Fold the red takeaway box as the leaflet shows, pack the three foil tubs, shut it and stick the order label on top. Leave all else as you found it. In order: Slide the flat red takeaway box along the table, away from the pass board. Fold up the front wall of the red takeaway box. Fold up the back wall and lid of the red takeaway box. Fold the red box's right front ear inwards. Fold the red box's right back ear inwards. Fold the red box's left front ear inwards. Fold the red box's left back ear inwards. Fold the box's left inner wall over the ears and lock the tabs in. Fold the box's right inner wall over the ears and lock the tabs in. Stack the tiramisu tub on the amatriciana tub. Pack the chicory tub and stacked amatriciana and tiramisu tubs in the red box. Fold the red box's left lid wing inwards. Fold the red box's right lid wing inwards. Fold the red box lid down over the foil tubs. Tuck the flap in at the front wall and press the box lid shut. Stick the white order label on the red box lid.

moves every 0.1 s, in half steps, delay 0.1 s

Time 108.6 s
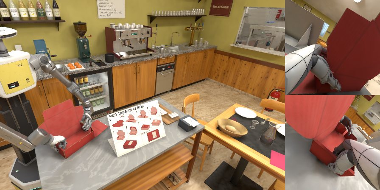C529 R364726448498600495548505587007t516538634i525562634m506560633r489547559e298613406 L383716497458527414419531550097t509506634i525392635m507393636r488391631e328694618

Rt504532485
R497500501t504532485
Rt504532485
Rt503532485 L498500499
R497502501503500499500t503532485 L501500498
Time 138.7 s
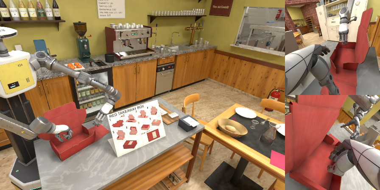C529 R372709457502600502566498575021t516532634i525569635m507569635r490543571e297603406 L419702504452588493512514598104t506531624i524368622m507369623r488367619e376647578

L494496504
R498498499 L493496505
L493496505
L494496504
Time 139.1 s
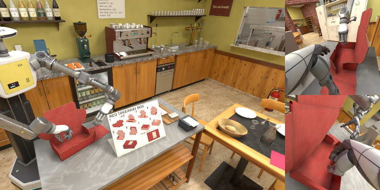C529 R372709456502600502566498575021t516532634i525569635m507569635r490543571e297603406 L418702505452588493512514598104t506531624i524368622m507369623r488367619e376648579

hold
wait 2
Lt500499501i499502502m499504501r500501500
Lt501493504i497507506m498529504r499515505
Lt502487507i494514510m498566488r498558501
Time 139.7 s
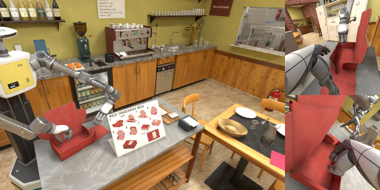C529 R372709456502600502566498575021t516532634i525569635m507569635r490543571e297603406 L418702505452588493511514598104t507528625i524369623m506372623r488368619e376648579

Lt502484507i493516509m500573464r500583471
Lt502486505i495513506m502550457r502566451
Lt501492503m502519471
hold
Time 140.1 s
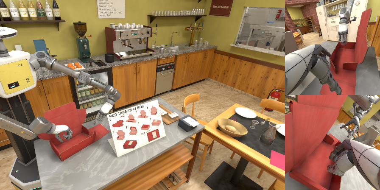C529 R372709456502600502566498575021t516532634i525569635m507569635r490543571e297603406 L418702505452588493511514598077t509511633i516386634m506451587r488455585e376648579

Lm500501496r500501493
Lr500500495
hold
hold
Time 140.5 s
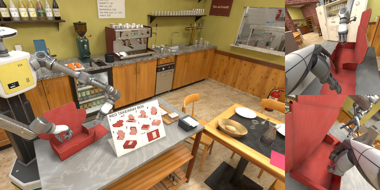C529 R372709456502600502566498575021t516532634i525569635m507569635r490543571e297603406 L418702505452588493511514598074t509510633i516388634m506453581r489456572e376648579

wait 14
L495498504500498500500 B500501499
R499500502500498500500 L495498506 B500503497
R500498504 L494496508500498500500 B501505494
R499498506500496500500 L494496508498498499500 B501506492
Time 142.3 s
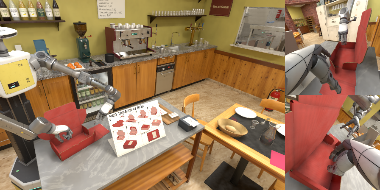C529 R372709456502600502566498575021t516532634i525569635m507569635r490543571e297603406 L418702505452587493511513598074t509510633i516388634m506453581r489456571e376649580

R502498505 L495498511498496499500 B501507491
R500500504500496500500 L491498513500494500500 B501509490
R500498504500494500500 L490498515500494500500 B502511488
R501498507500494500500 L492498516500494500500 B502512486
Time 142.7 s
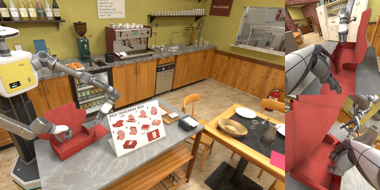C529 R372710456502600502566498575021t516532634i525569635m507569635r490543571e296603408 L418702505452588493511514598074t509510633i516388634m506453581r489456571e378650585

R503498508500494500500 L491498518500494500500 B502512485
R504498506498494499500 L490496520500494500500 B502513484
R504496506498494499500 L488498519499494502500e497502528 B502514483
R503498508500492500500 L490498520499492502500 B502516482
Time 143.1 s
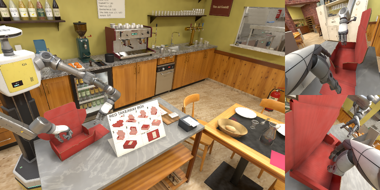C529 R372709456502600501566498575021t516532634i525569635m507569635r490543571e295603411 L418701505452588493511514598074t509510633i516388634m506453581r489456571e382653590

R503498511500492500500 L489498521500492500500 B502516481
R504498509500492500500 L488498523500492500500 B502516481
R503498508500492500500 L489498521500492500500 B503516481
R501498507500492500500 L487498520500492500500 B503517480
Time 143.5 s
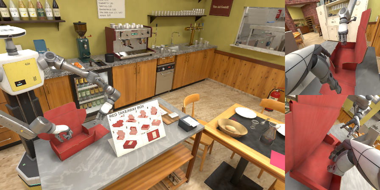C529 R372709456502600501566498575021t516532634i525569635m507569635r490543571e293603416 L418702506452588493511513599074t509510633i516388634m506453581r489456571e388654597

R503498508500492500500 L487498520500492500500 B503517480
R505498507501492498500 L489498521499492502500 B502516481
R503498508501492498500 L489498521499492502500 B502516481
R501498507500492500500 L488496519498492499500 B502516481
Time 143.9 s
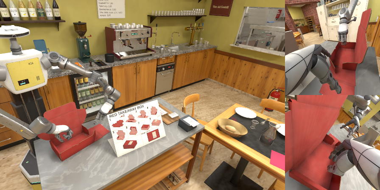C529 R373709456502600502566497575021t516532634i525569635m507569635r490543571e292604420 L418702505452587493510514599074t509510633i516388634m506453581r489456571e394656603

R502498505500494500500 L488498519500494500500 B502515482
R504498506500494500500 L491498518500494500500 B502514484
R502500505500494500500 L490500515500494500500 B502513485
R502498505500494500500 L491498513500494500500 B502512486
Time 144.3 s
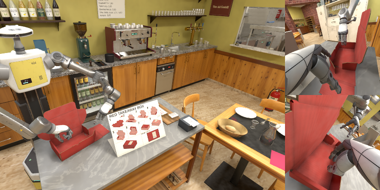C529 R373709456502600502566498575021t516532634i525569635m507569635r490543571e291604424 L418702505452588493511514598074t509510633i516388634m506453581r489456571e400657607

R499498506500494500500 L491498513500494500500 B502511487
R500498504500496500500 L492496512500496500500 B501510488
R500498504500496500500 L493496510500496500500 B501508490
L493498510 B501507492
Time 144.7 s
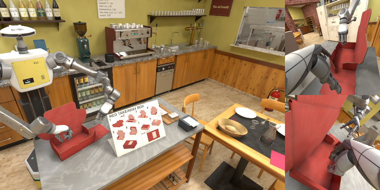C529 R372709456502600502566498575021t516532634i525569635m507569635r490543571e291604427 L418701505452587493511514598074t509510633i516388634m506453581r489456571e404657610

R497498501500498500500 L494498508500498500500 B501505494
R497500501 L495498504500498500500 B501504495
hold
hold
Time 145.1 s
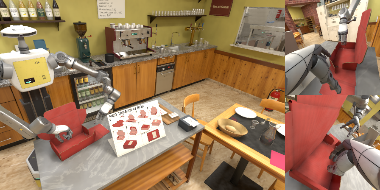C529 R372709456502600502566498575021t516532634i525569635m507569635r490543571e290605428 L418702505452587493511514598074t509510633i516388634m506453581r489456571e406657611

hold
hold
hold
hold
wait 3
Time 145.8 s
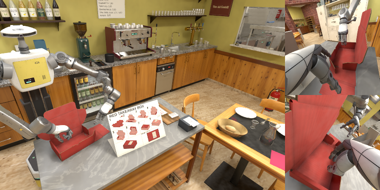C529 R372709456502600502566498575021t516532634i525569635m507569635r490543571e290605428 L418702505452587493511514598074t509510633i516388634m506453581r489456571e407657611

hold
R497498501
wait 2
R506532510500502500500 L504504497503504486500
R513566518 L510510494507508472500
R516580522500504500500 L513514491508510466500
R514574521 L513516493508512466500
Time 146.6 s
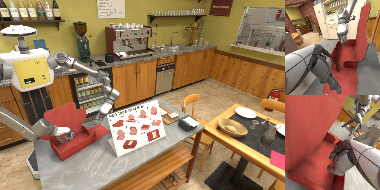C529 R374716458501600502567498575021t516532634i525569635m507569635r490543571e293611430 L419703505461592496515510598074t509510633i516388634m506453581r489456571e407656610

R508554515 L510514494508512466500
R501534507499502497500 L510514494508512466500
R497526501 L510522494506512467500
R496524498 L507534495507512468500
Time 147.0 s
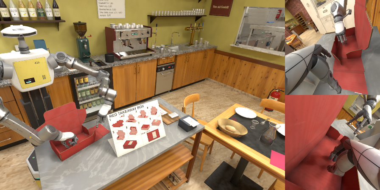C529 R377729461501600502568498573021t516532634i525569635m507569635r490543571e296622433 L424707503484599504525500597074t509510633i516388634m506453581r489456571e409654607

R497516501500500500500 L504560497506510476500
R497516501t500499501 L496578500503510486500
L472560506501510494500
Ri500501500 L448524505499512497500
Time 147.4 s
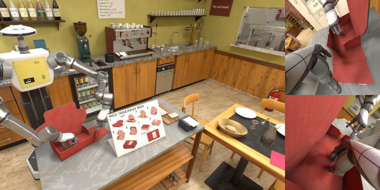C529 R376730461501600501568498573020t516532633i525569635m507569635r490543571e296624433 L425719503502600508532491594074t509510633i516388634m506453581r489456571e407658604

L437506495500512500500
Rt500499501 L437502479500514500500
L444504465500516500500
L455506452502518501500
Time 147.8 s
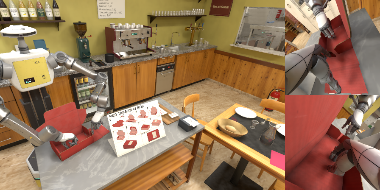C529 R376730461501600501569499573021t516532634i525569635m507569635r490543571e297623433 L413723502504600508540491591074t509510633i516388634m506453581r489456571e405661604

Rt500498501 L470508444501518503500
L483508437499518502500
Rt499498502 L495508435500516500500
L504508439500512500500
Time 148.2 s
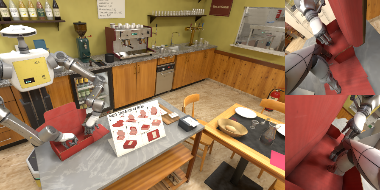C529 R376730461501600501569499573021t516533634i525570635m507569635r490543571e297623433 L406725491504600508552491585074t509510633i516388634m506453581r489456571e404663592

L504504462498506499500
Rt499497501
hold
L503494504500502500500
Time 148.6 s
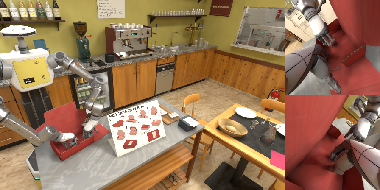C529 R377730461501600501568499573020t516533635i525570635m507569635r490543571e297623433 L407726483505600507557492582074t509510633i516388634m506453581r489457571e403662582

L503468529499504502500r501500501
Rt499497500 L506438555496508503500
L514420565495510504500
Rt499495500 L522422563495510506500
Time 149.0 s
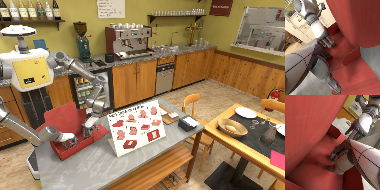C529 R377730461501600501569499573020t516533635i525570635m507569635r490543571e297623433 L408719488505600505560493580074t509510633i516388634m506453581r490457572e405660589

L534460569490510511500r499500500
L541504582486510515500
L545534588485508517500
Rt499497501 L540544581484506514500
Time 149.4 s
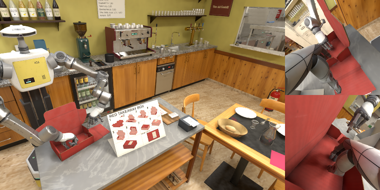C529 R377730461501600501568499573021t516532634i525570635m507569635r490543571e297623433 L414711502498600497566503575074t509510633i516388634m506453580r489457572e408656604

Rt500503499i500498499m500498499r500501499 L524532550491504509500e492508529
Rt500508499i500495499m500496499r500500497 L507512517498502504500
Rt501512497i499494498m500495498r500500497
Rt501514497i499494499m500495498r500500497
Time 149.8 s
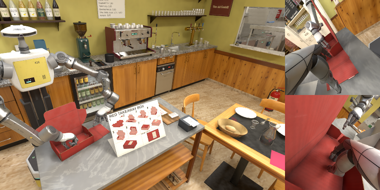C529 R377730461501600501569499573019t516532633i525567635m507567634r489544570e297623433 L420717513491599489568514572074t509510633i516388634m506453580r489457572e406658612

Rt499497501i500504501m500504501r500500503
Ri501506502
Rt499494502 L502500501
Rt499495502i501504501m500502501 L504500500
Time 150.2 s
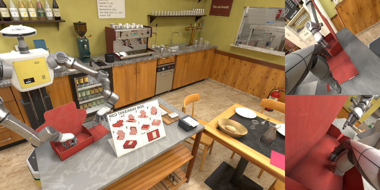C529 R376730461501600501568499573016t516535633i525566635m507568634r490543571e296623433 L419717513491599490568514572074t509510633i516388634m506453580r489457572e406657611

Rt499495502 L503500499
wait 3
Rt499495502i500499500
hold
hold
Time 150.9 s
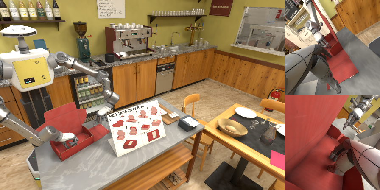C529 R377730461501600501568499573021t516533634i526570636m507570635r489543572e297623433 L420717513491599490568514572074t509510633i516388634m506453580r489457572e406657611

hold
Rt499494501
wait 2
Rt499494501
hold
Rt499494501 L498502499t501496500i500507501
L502510501t501492500i500511501
Rt499493501 L503518504t502490501i500512501
L503520504t502490500i500511500
